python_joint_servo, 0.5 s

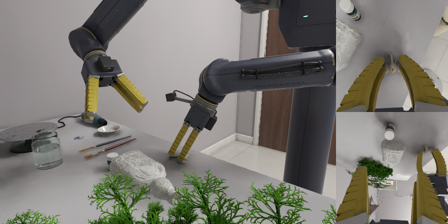R joints 96 10 132 74 59 103 -5, 631 -450 157, 22 60 -77, -94 34 0, 110. L joints 55 -17 -87 60 -145 66 -16, 504 -354 23, 11 -45 -88, -97 -25 0, 34. Camera 1001 -91 281, -84 -49 -24, -50 86 -3
right.servo_j([1.671, 0.170, 2.307, 1.287, 1.023, 1.806, -0.084])
right.gripper.move(0.110)
left.servo_j([0.958, -0.291, -1.526, 1.049, -2.524, 1.156, -0.272])
left.gripper.move(0.034)

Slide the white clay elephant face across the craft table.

left.servo_j([0.951, -0.294, -1.528, 1.034, -2.521, 1.144, -0.278])
left.gripper.move(0.033)
